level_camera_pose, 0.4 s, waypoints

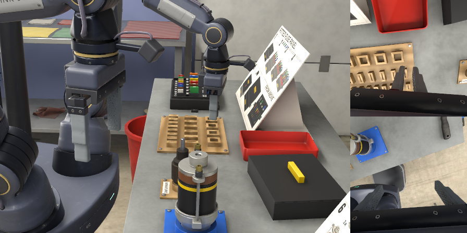R -109 305 702, 0 100 0, -27 0 -96, 110. L 115 481 1277, 0 100 0, -22 0 -98, 16. Base. Camera 596, 1 36 93, 100 -2 0
R473576425500600500473500404110 L529620569500600500478500402016 B500500500

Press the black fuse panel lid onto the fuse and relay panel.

R473576426500600500473500404110 L529620570500600500478500402016 B500501500
